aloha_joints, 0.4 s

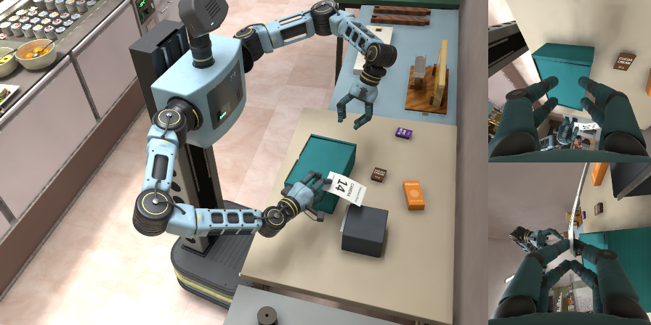R joints 77 70 -100 109 7 35 -112, 482 -110 954, 28 96 -10, -10 -7 -99, 0, tips 19 -5 131, 19 6 131, -19 7 130, -19 -4 130. L joints 105 42 -99 86 -54 88 46, 475 137 985, -24 -34 -91, 97 1 -26, 27, tips 19 20 131, 19 -24 131, -19 -26 131, -19 25 131. Torso joints 628. Base. Camera 800 -978 1937, -40 60 -70, 88 47 -10
[1.839, 0.740, -1.732, 1.504, -0.949, 1.542, 0.811, 0.25, 0.019, 0.020, 0.131, 0.019, -0.024, 0.131, -0.019, -0.026, 0.131, -0.019, 0.025, 0.131, 1.346, 1.227, -1.750, 1.895, 0.125, 0.611, -1.956, 0.00, 0.019, -0.005, 0.131, 0.019, 0.006, 0.131, -0.019, 0.007, 0.130, -0.019, -0.004, 0.130, 0.628, 0.000, 0.000, 0.000]

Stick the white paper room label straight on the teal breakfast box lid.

[1.823, 0.579, -1.729, 1.385, -0.930, 1.561, 0.866, 0.13, 0.019, 0.013, 0.131, 0.019, -0.016, 0.131, -0.019, -0.018, 0.131, -0.019, 0.018, 0.131, 1.378, 1.218, -1.767, 2.250, 0.168, 0.208, -1.809, 0.00, 0.019, 0.006, 0.125, 0.019, -0.011, 0.122, -0.019, -0.008, 0.124, -0.019, 0.010, 0.123, 0.628, 0.000, 0.000, 0.000]
